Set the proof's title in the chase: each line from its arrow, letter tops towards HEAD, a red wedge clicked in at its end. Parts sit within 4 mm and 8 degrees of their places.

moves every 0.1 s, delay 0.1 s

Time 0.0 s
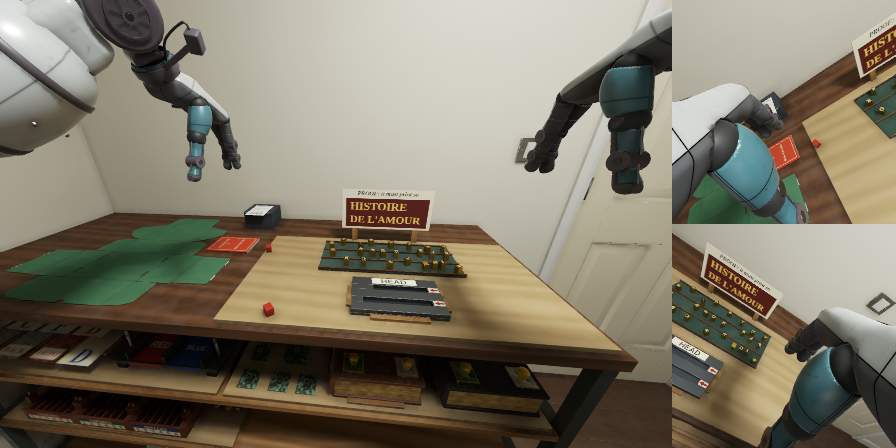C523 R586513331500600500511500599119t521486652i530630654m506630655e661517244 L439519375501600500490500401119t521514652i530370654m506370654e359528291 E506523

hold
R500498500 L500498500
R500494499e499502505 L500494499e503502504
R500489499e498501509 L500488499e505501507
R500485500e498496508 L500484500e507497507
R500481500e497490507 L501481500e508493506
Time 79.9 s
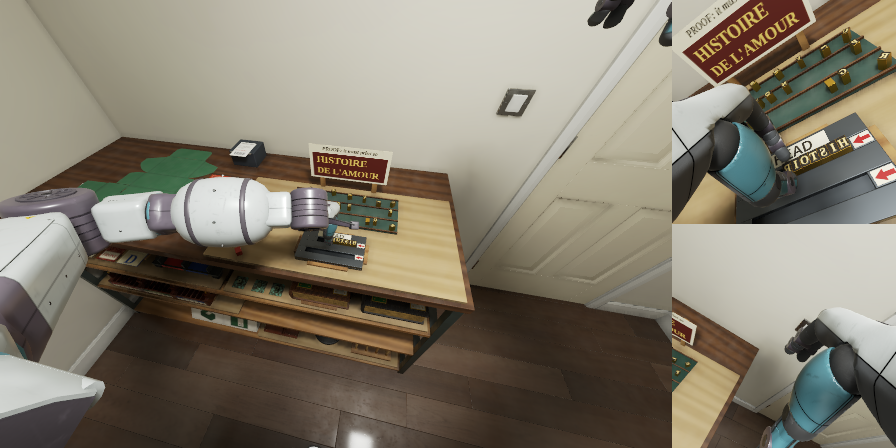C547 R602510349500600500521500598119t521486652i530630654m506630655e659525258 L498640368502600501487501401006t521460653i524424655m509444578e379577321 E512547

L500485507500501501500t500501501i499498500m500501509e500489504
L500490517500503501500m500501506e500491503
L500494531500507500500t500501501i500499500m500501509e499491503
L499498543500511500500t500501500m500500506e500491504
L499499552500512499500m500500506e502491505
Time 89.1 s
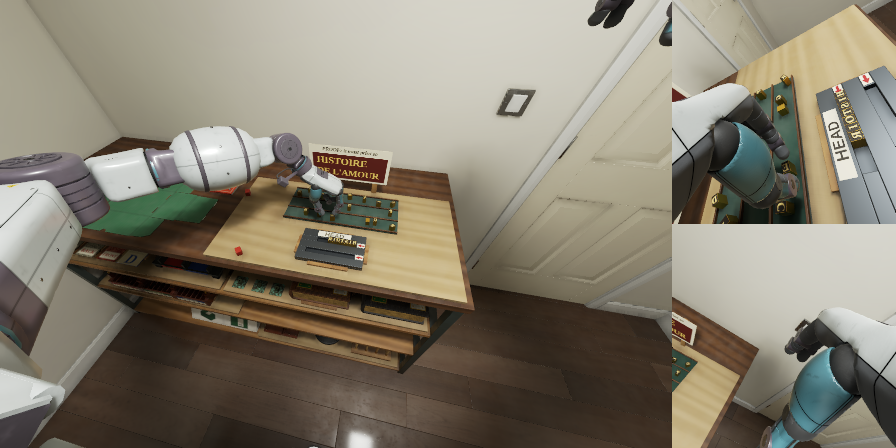C547 R602510349500600500521500598119t521486652i530630654m506630655e659525258 L497637393501600500400501496010t522464653i523420655m508446593e383564328 E512547

L510511506500503500500
L503514502
L500512500
L499506500
L499503500
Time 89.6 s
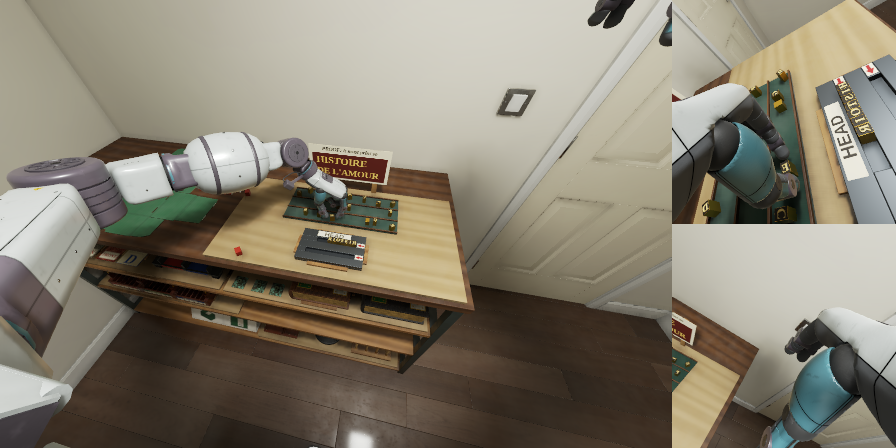C547 R602510349500600500521500598119t521486652i530630654m506630655e659525258 L500643394501600500400501498010t522464653i523420655m508446593e386568329 E512547

hold
hold
hold
Lt500498500i500503500
L500500499t500495500i501506500
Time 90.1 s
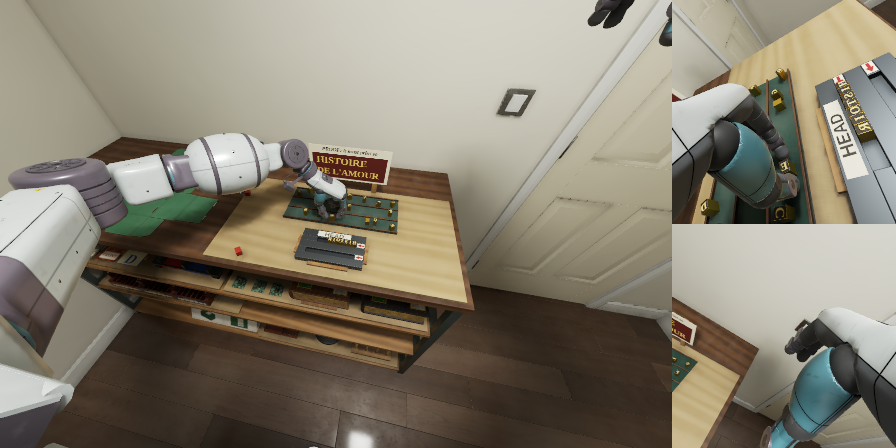C547 R602510349500600500521500598119t521486652i530630654m506630655e659525258 L500643394501600500400501498010t522464653i524421655m508446593e386568329 E512547

Lt500495500i501506500
Lt500495500i501507500
Lt500499500i500502500
Lt500495499i500506498m500500499
Lt500491497i501510496m500500496
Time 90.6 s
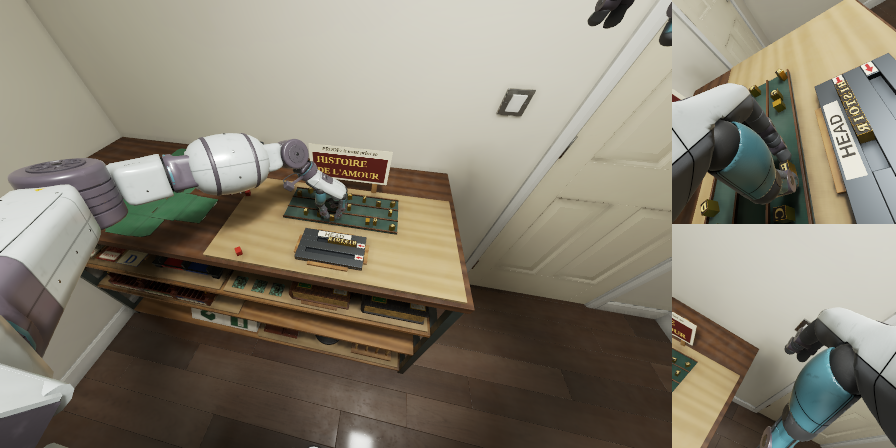C547 R602510349500600500521500598119t521486652i530630654m506630655e659525258 L500643394501600500400501498004t522460654i524426656m508446593e386568329 E512547

Lt501488496i502512496
L500499500m500500496
L500495500t501487496i502512496m500500496
L500489500m500500496
L500484500m500500496
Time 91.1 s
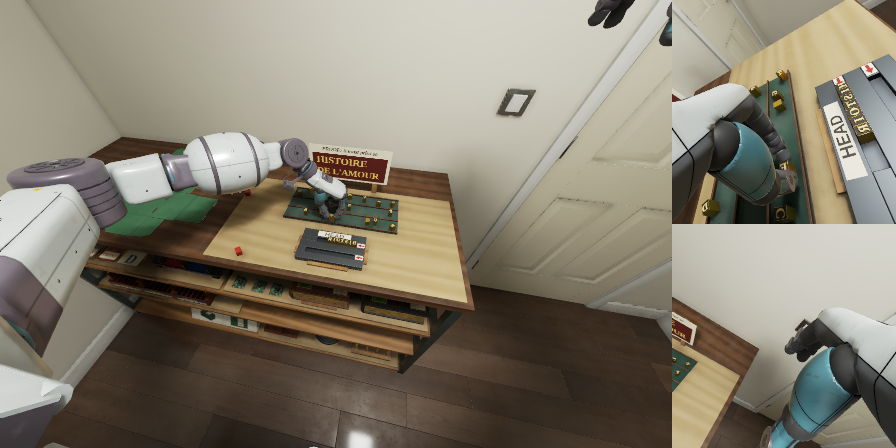C547 R602510349500600500521500598119t521486652i530630654m506630655e659525258 L500641394501600500400501498002t521459653i524427655m508446586e386567329 E512547

L500481500500499500500e497488501
L499486497500493500500t502488497m500500496
L498493492500487500500
L496498486499480500500m500500496
L496496484500474500500
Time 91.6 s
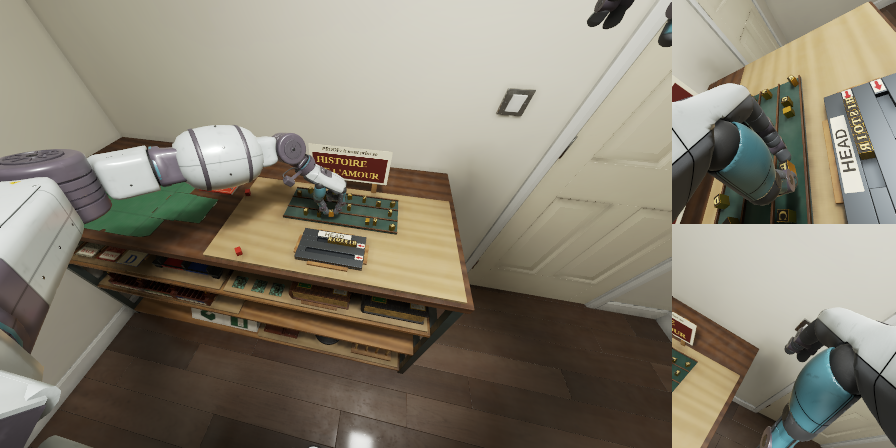C547 R602510350500600500521500598119t521486652i530630654m506630655e659525258 L499636391501600499402501480002t521459653i524427655m509445581e380562326 E512547

L496497481500472500500m500499498e479496485
L497499480500472499500e482512483
L497499480500472499500e485526481
L497499480500469500500e490532482
L496499480500467500500e495527487
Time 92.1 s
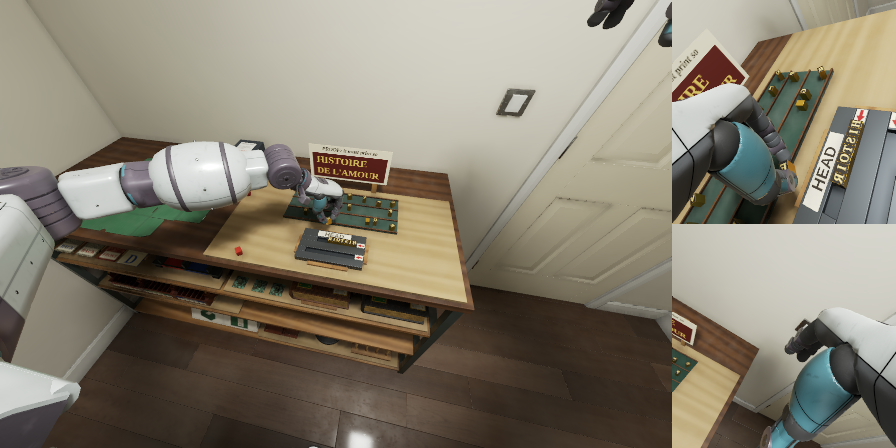C547 R602510350500600500521500598119t521486652i530630654m506630655e659525258 L497635381501600499426501432003t521459653i524427655m509445579e371569317 E512547

L495500479500466500500e499519493
L496501479501467501500e504516498
L497500482501471501500e508514501
L497501485500476501500e510512503
L498503489499483501500e509510504
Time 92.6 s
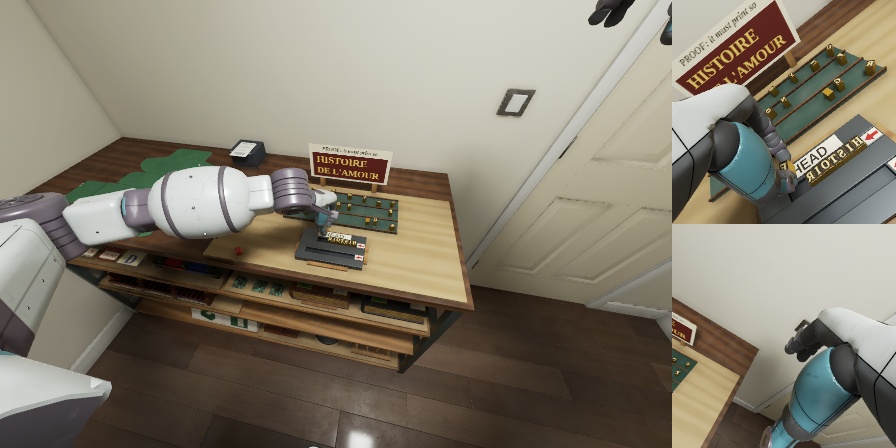C547 R602510350500600500521500598119t521486652i530630654m506630655e659525258 L494635371503600501474501404003t521459653i524427655m509445579e372578316 E512547

L499503493500489501500e508507504
L499505497
L500505499
L500504499499500501500
hold
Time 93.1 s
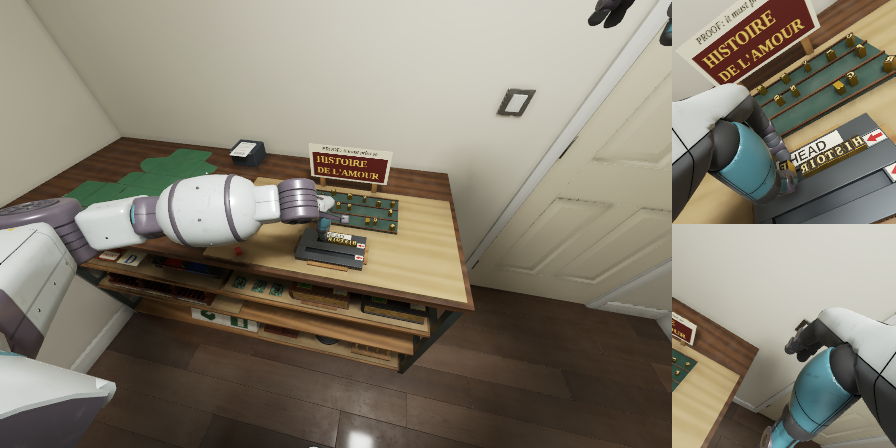C547 R602510349500600500521500598119t521486652i530630654m506630655e659525258 L494636369502600501483501401003t521459653i524427655m509445579e374580316 E512547

hold
hold
L500501501500499500500
L500504501500497500500
L500505501500496500500
L500506501500497500500
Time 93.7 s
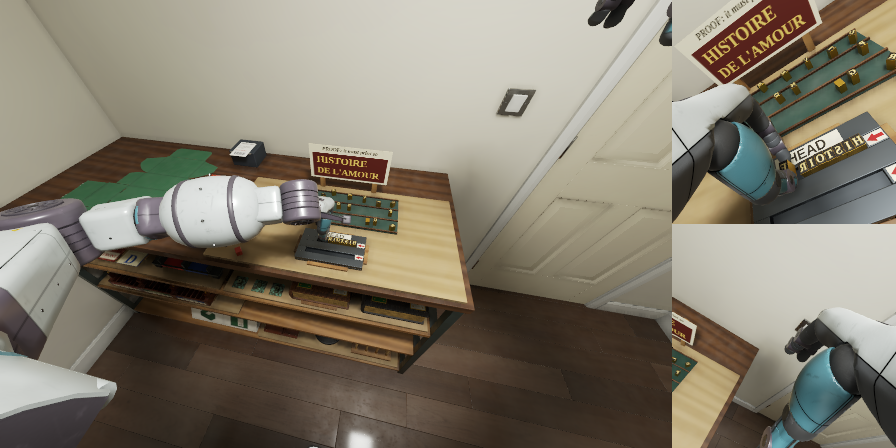C547 R602510349500600500521500598119t521486652i530630654m506630655e659525258 L494638369502600500487500401003t521459653i524427655m509445579e375581316 E512547

L500505501500498500500
L500506500
L500505500
L500505500
L502505500
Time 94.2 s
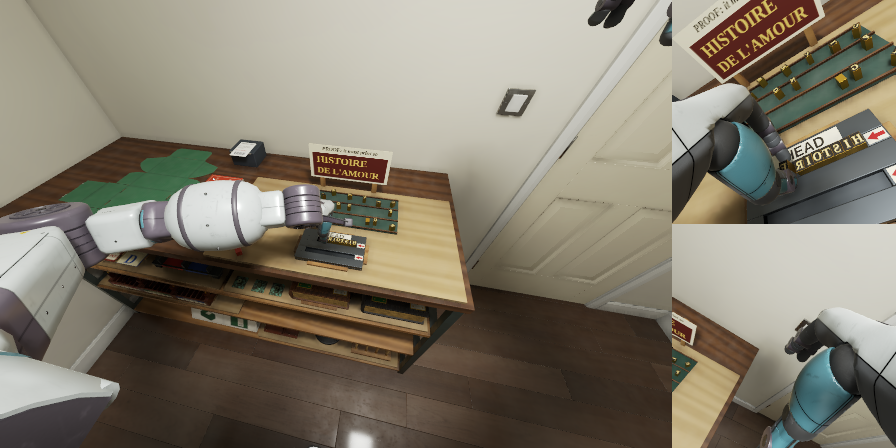C547 R602510349500600500521500598119t521486652i530630654m506630655e659525258 L494641369502600500489500401003t521459653i524427655m509445579e376583316 E512547

L503505499
L503503499
hold
hold
hold
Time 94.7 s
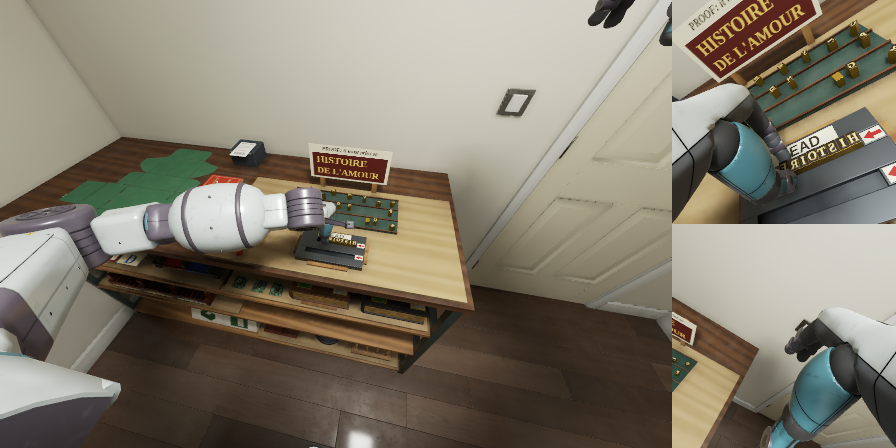C547 R602510349500600500521500598119t521486652i530630654m506630655e659525258 L495642369502600500489500401003t521459653i524427655m509445579e377584316 E512547

Lt501494498i501506498
Lt499500500i500501500
Lt500501500i500499500
L500500500
Lt500501500i500499500
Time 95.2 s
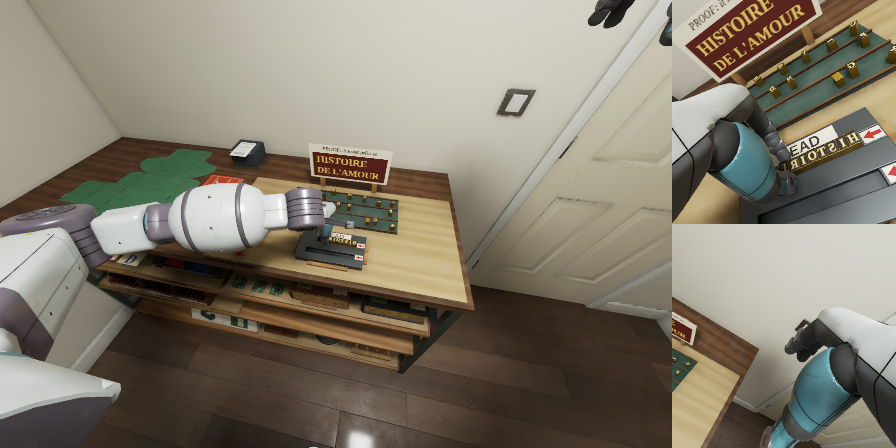C547 R602510349500600500521500598119t521486652i530630654m506630655e659525258 L495642369502600500489500401005t521461653i524425655m509445579e377584316 E512547

hold
Lt500504500i499496500
hold
Lt500502500m500500502
Li500498500
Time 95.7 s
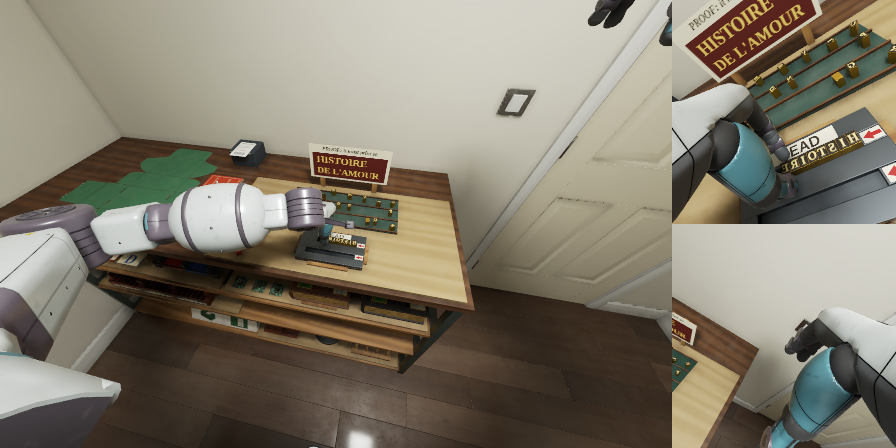C547 R602510349500600500521500598119t521486652i530630654m506630655e659525258 L495642369502600500489500401011t521464653i523421655m509445579e377584316 E512547

L500498500m500501508
L500495500m500501505
L500490500m500500509
L500485500m500500507
L500485505500503500500m500500506
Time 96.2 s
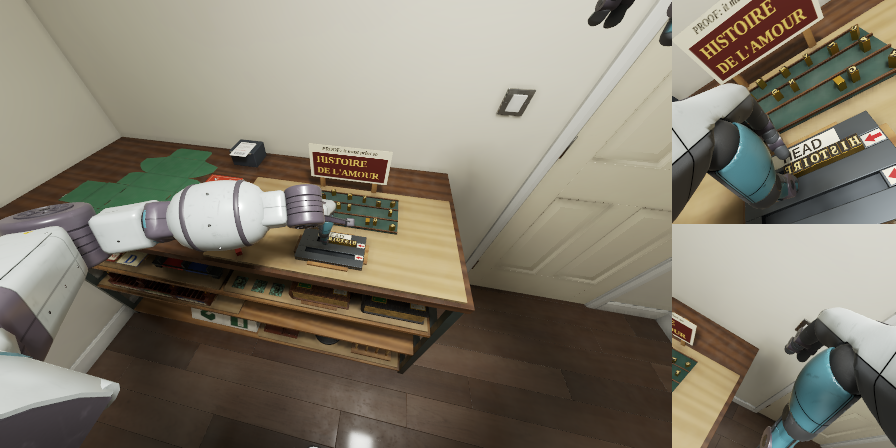C547 R602510349500600500521500598119t521486652i530630654m506630655e659525258 L495638369502600500489500401010t521464653i523420655m509446590e377582317 E512547

L500490514501508500500e496488502
L501495526501514500500e495486502
L501497538501522500500m500500501e495485502
L502497546501527500500e497484504
L502499548501528499500e501485506
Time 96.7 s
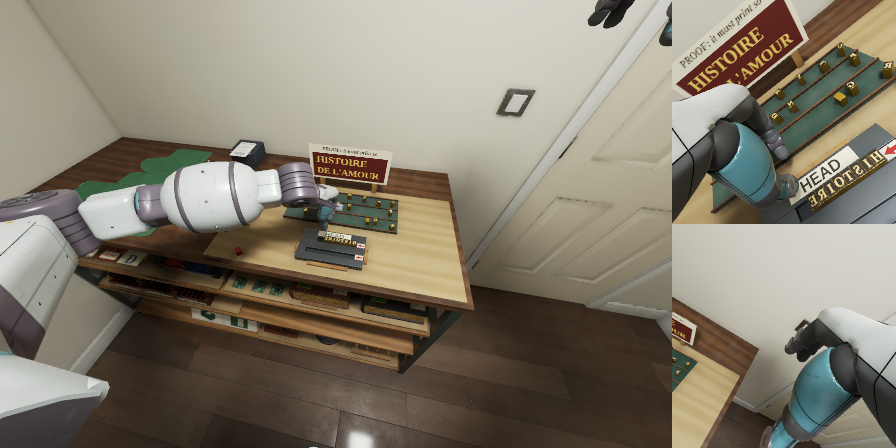C547 R602510349500600500521500598119t521486652i530630654m506630655e659525258 L496635384501600501458501409010t521464653i523420655m509446593e375575319 E512547

L502499548501527499500
L501500547502527499500
L501501545502526499500e515487516
L501502544502525500500e520487519
L502501543502524500500
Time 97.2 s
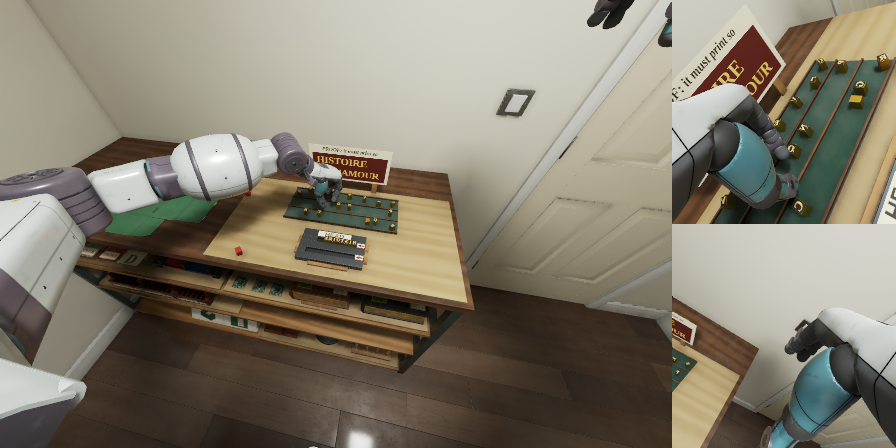C547 R602510349500600500521500598119t521486652i530630654m506630655e659525258 L497635409501600503420503440010t521464653i523420655m509446593e382568326 E512547

L502502539502522500500
L502502534501519500500
L501503524501515500500
L501503516501510500500
L500502507
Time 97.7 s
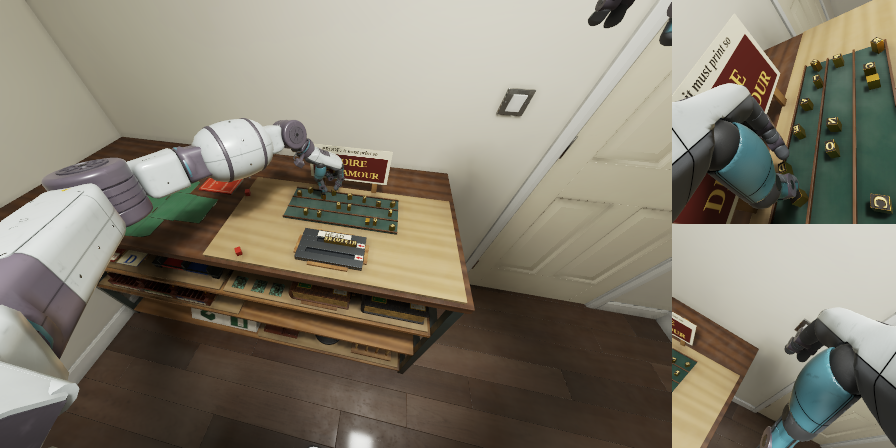C547 R602510349500600500521500598119t521486652i530630654m506630655e659525258 L498637424503600504405504468010t521464653i523420655m509446593e396571333 E512547

hold
hold
hold
L505504507
L510508512
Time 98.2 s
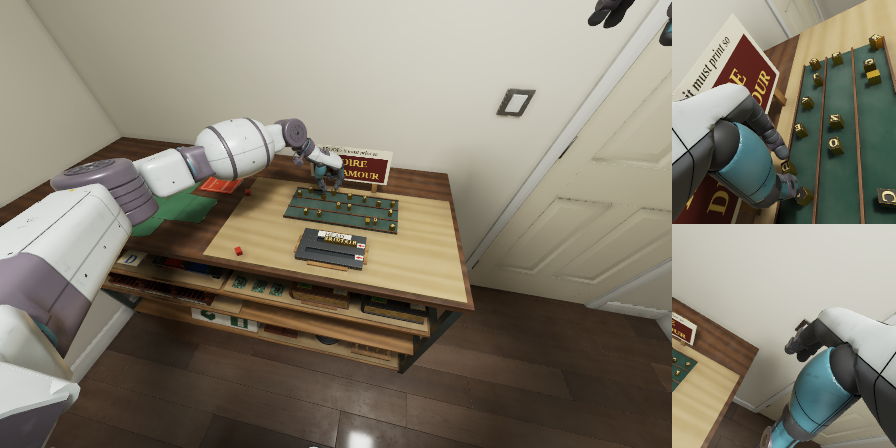C547 R602510349500600500521500598119t521486652i530630654m506630655e659525258 L499637426503600505405504469010t521464653i523420655m509446593e398572334 E512547

L509512509
L503514504e506503502
L499511501
L499506500
L500503499
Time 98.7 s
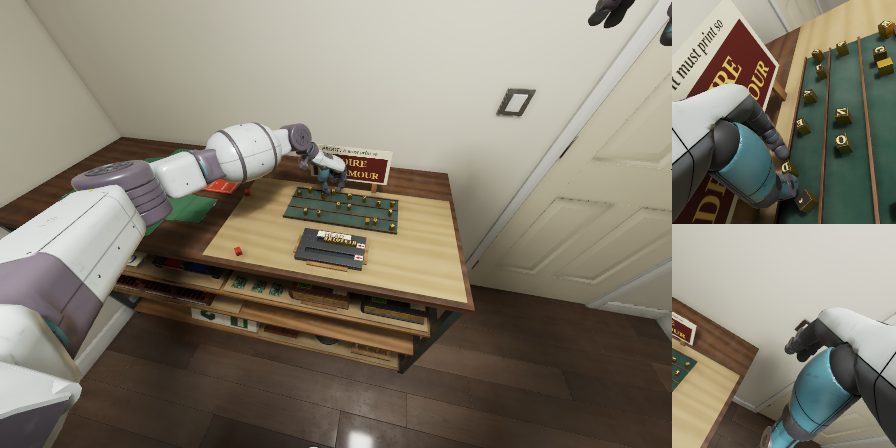C547 R602510349500600500521500598119t521486652i530630654m506630655e659525258 L501643428503600504405504469010t521464653i523420655m509446593e402574335 E512547

hold
hold
hold
Lt500498500i500503500
Lt501495500i501506500
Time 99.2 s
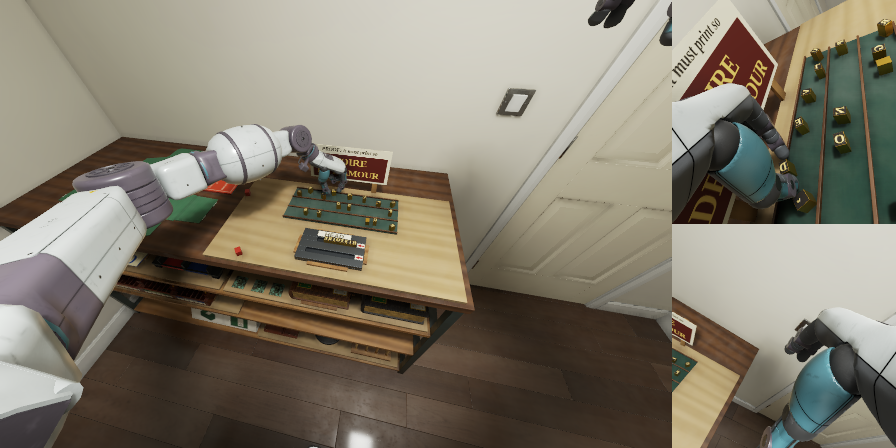C547 R602510349500600500521500598119t521486652i530630654m506630655e659525258 L501644428502600504405504469010t521464653i523421655m509446593e402574335 E512547

Li501506500
Lt500495500i500507500
Lt500501500i500502500
Lt501496499i501506498m500500499
Lt501491497i502509496m500500496
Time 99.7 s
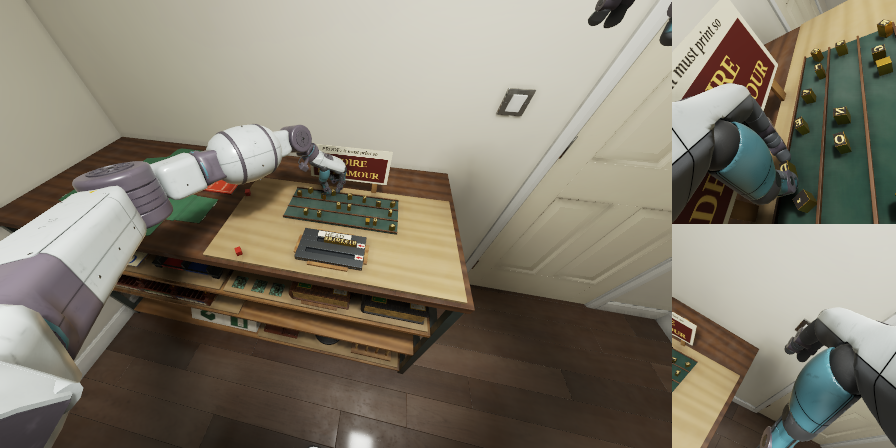C547 R602510349500600500521500598119t521486652i530630654m506630655e659525258 L501643428502600504405504469004t521461653i524427656m509446593e402574335 E512547

Lt501487496i502512496
L500499500m500500496
L500495500m500500496
L500490500m500500496
L500484500m500500496
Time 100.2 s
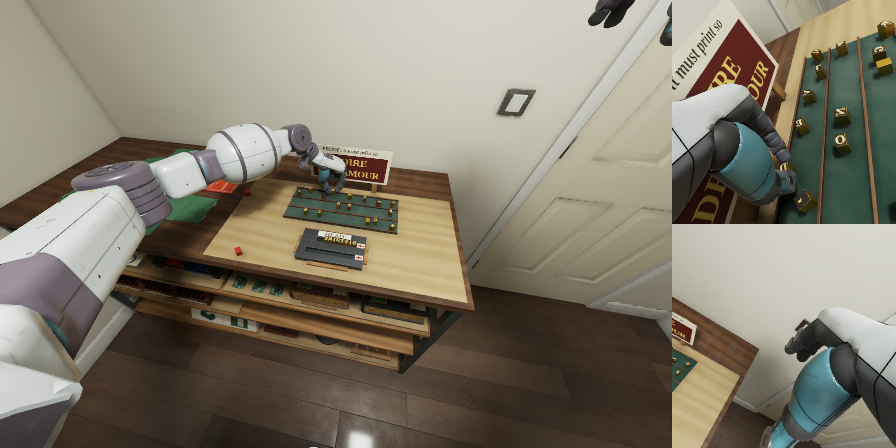C547 R602510349500600500521500598119t521486652i530630654m506630655e659525258 L501641428502600504405504469002t521459653i524427655m509446586e401573335 E512547

L500481498500499500500
L502486490500496500500m500500496
L503494479500491500500
L506498464499485500500m500500496
L509497452499481500500e471501484
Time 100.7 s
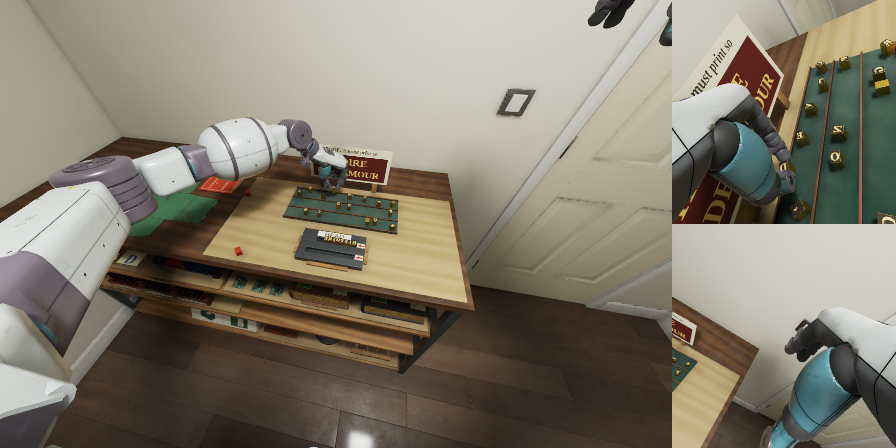C547 R602510349500600500521500598119t521486652i530630654m506630655e659525258 L502636419501600504410503456002t521459653i524427655m509446581e393569332 E512547

L511497447499480499500m500499498e475517480
L511498446499478499500e481522481
L511499447499478500500
L511499447499478500500
L511500446498478500500
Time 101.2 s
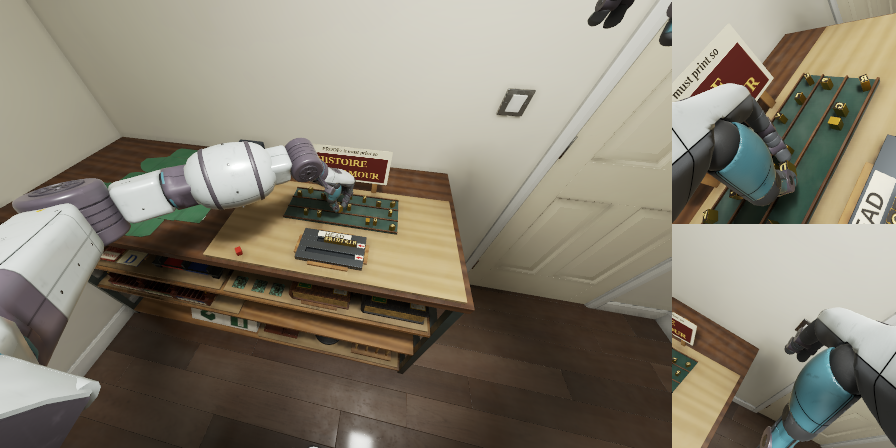C547 R602510349500600500521500598119t521486652i530630654m506630655e659525258 L508634391501600504434503425002t521459653i524427655m509445579e383578324 E512547

L511500447498477500500
L511500447499477501500e511516500
L510502447499478501500e517516504
L510502453499480501500e520517505
L508504459498483502500
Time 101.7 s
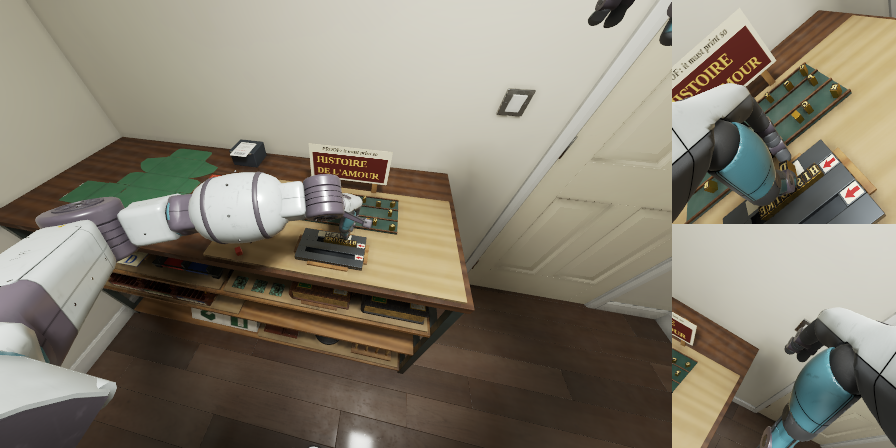C547 R602510349500600500521500598119t521486652i530630654m506630655e659525258 L513634363501600502470502405002t521459653i524427655m509445579e388587323 E512547

L506502471499488502500
L504504480499492502500
L502505489499495502500
L501505496
L500504500
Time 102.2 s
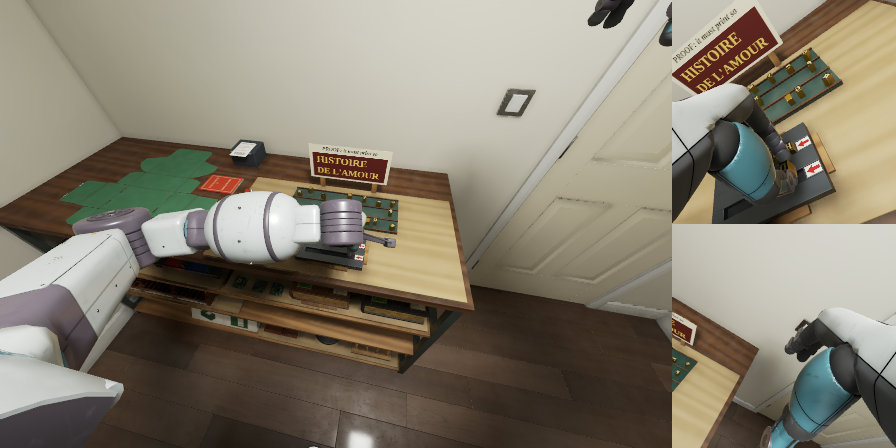C547 R602510349500600500521500598119t521486652i530630654m506630655e659525258 L514636353499600501484501401002t521459653i524427655m509445579e394593324 E512547

Lt503489497
hold
hold
L500501500500499500500
L500503501500497500500
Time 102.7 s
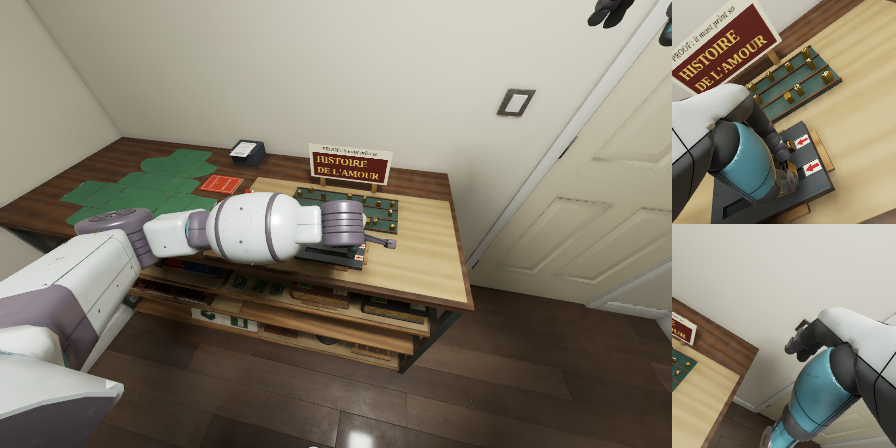C547 R602510349500600500521500598119t521486652i530630654m506630655e659525258 L514637353499600501484501401003t522459653i524427655m509445579e395593324 E512547

L500505501500495499500
L500506501500494499500
L499506501
L500505500
L500505500
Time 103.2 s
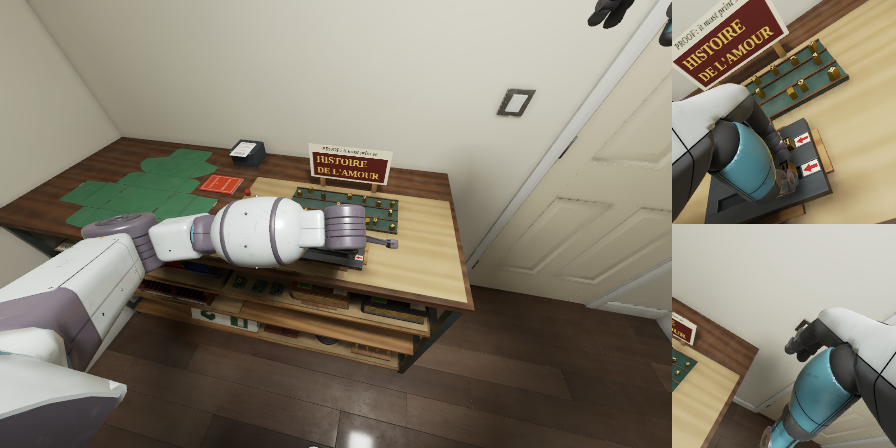C547 R602510349500600500521500598119t521486652i530630654m506630655e659525258 L514640353500600501491501400003t522459653i524427655m509445579e396595323 E512547

L501506500
L502505500e502500501
L503504499e503500502
L503503499e503500501
L501503500
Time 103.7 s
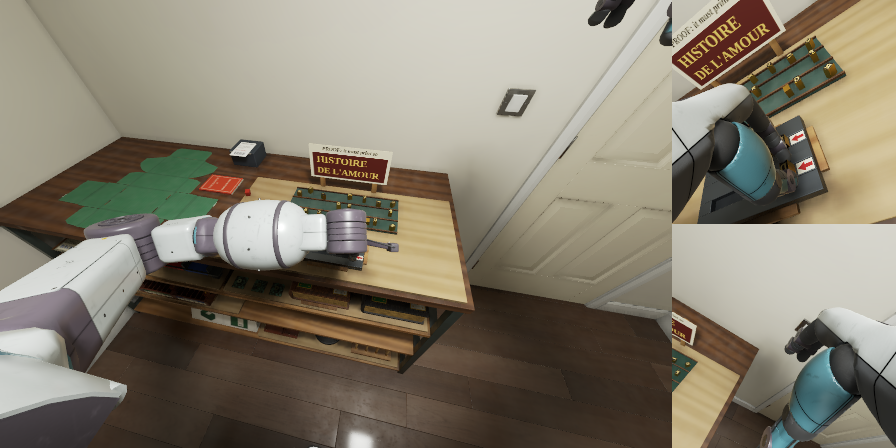C547 R602510349500600500521500598119t521486652i530630654m506630655e659525258 L515642353499600501491501400003t522459653i524427655m509445579e397596323 E512547

hold
hold
hold
Lt501492498i501509497
Lt500497499i500503499
Lt500501500i500499500
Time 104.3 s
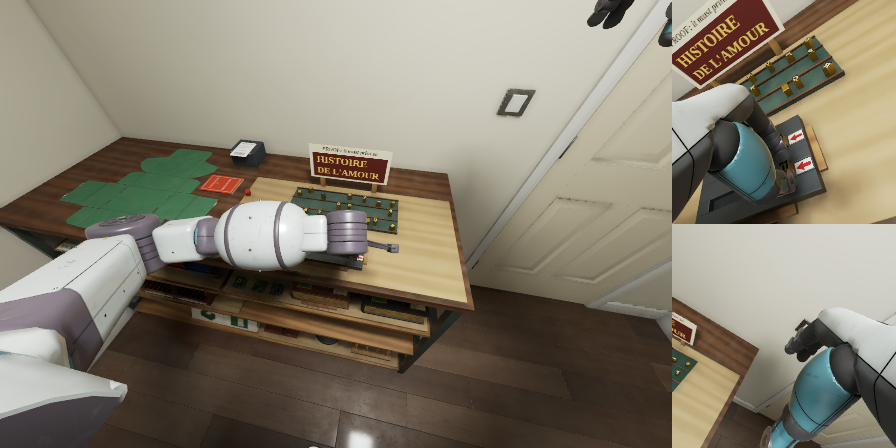C547 R602510350500600500521500598119t521486652i530630654m506630655e659525258 L515643353500600501491501400003t522459653i524427655m509445579e397596323 E512547

hold
Li500499500
Lt500501500i500499500
Lt501503500i500497500
Lt501504500i500496500
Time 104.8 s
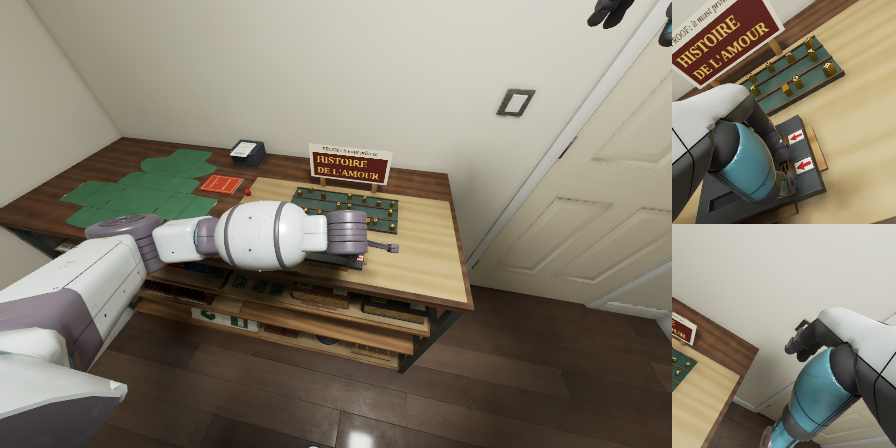C547 R602510350500600500521500598119t521486652i530630654m506630655e659525258 L515643353500600501491501400006t521461653i524425655m509445579e397596323 E512547

Li499496500
Lt500501500i499497500
Lt500498500
L500496500
L500492500i500501500
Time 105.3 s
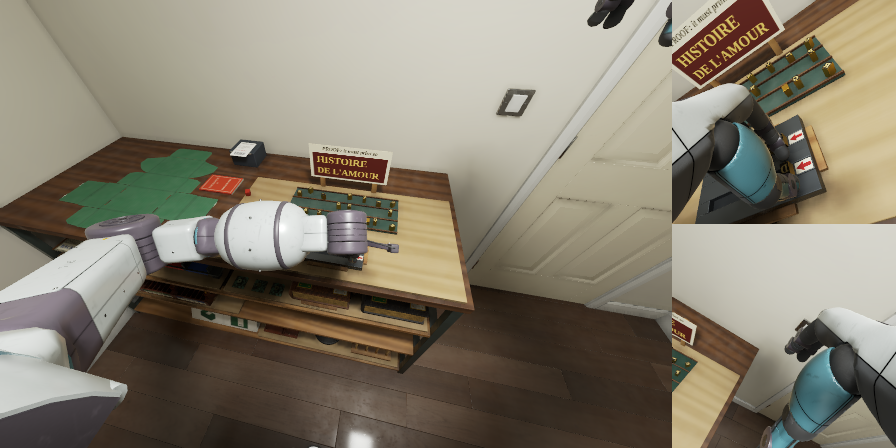C547 R602510350500600500521500598119t521486652i530630654m506630655e659525258 L515642353500600501491501400010t522463653i523421655m509445579e397596323 E512547

L500487500t499500500i500499500m500500502
L500484502500501500500m500501509
L500487511500506500500i500499500m500500507
L500493522500512500500m500500504
L499497538499521500500m500502505e481478501
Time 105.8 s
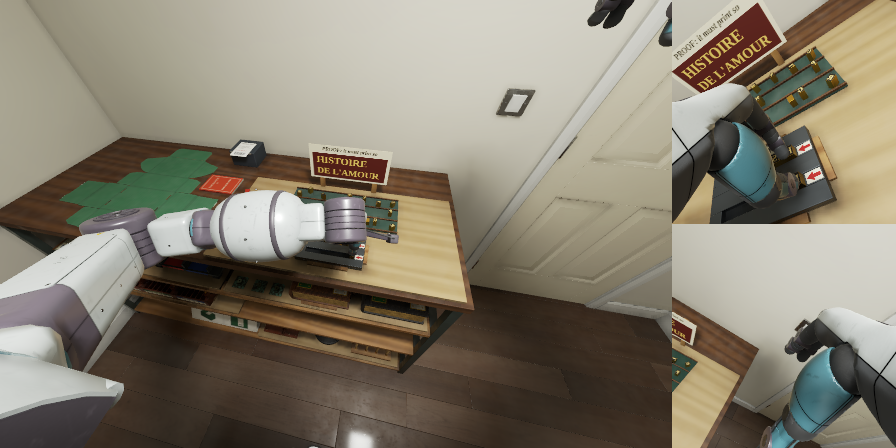C547 R602510350500600500521500598119t521486652i530630654m506630655e659525258 L515636358499600501482501402010t522463653i523420655m509445586e395592324 E512547

L498497551499528500500m500502505e478472502
L497497557499531499500m500500506e482473502
L497499557499531498500m500499502e488477503
L498499556500530498500m500499502e496478506
L497499554500529498500e503476511
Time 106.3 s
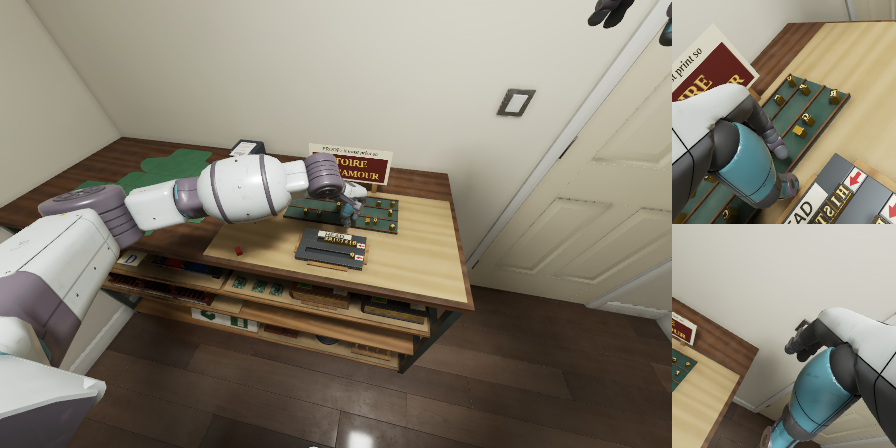C547 R602510350500600500521500598119t521486652i530630654m506630655e659525258 L515635386499600500433499426009t521463653i523420655m509446592e389578327 E512547

L497500551500527498500e510480513
L497501549500526498500
L498501547500525498500
L498502544500523499500
L499503537501520499500
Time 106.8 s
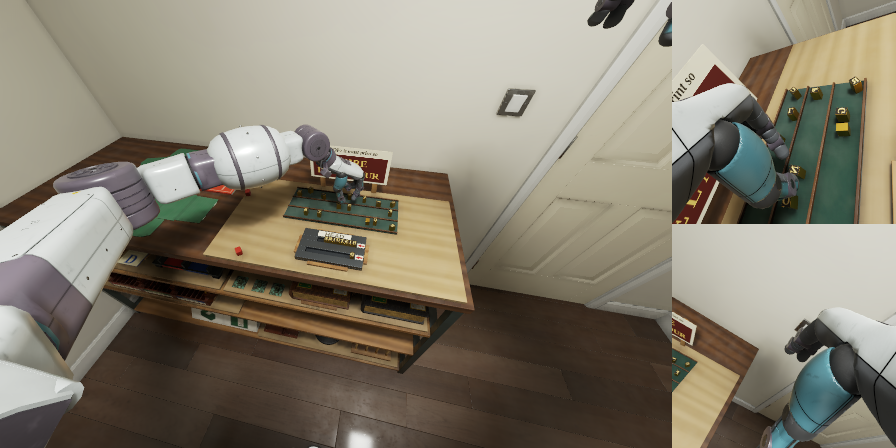C547 R602510350500600500521500598119t521486652i530630654m506630655e659525258 L514636412501600499406500465009t521463653i523420655m509446593e400573335 E512547

L500503527501515499500
L500502517501510500500
hold
hold
hold
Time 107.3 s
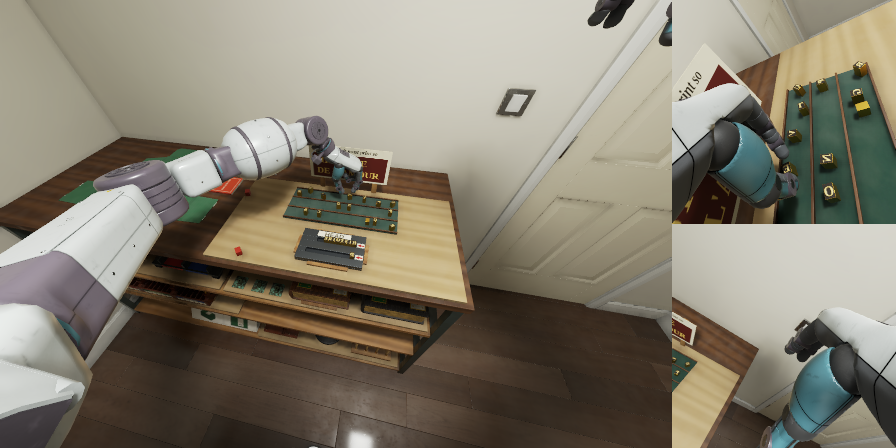C547 R602510350500600500521500598119t521486652i530630654m506630655e659525258 L514637420501600500402501481009t521463653i523420655m509446593e408575338 E512547

L500501500
L502502503
L507506507
L509510509
L506514505
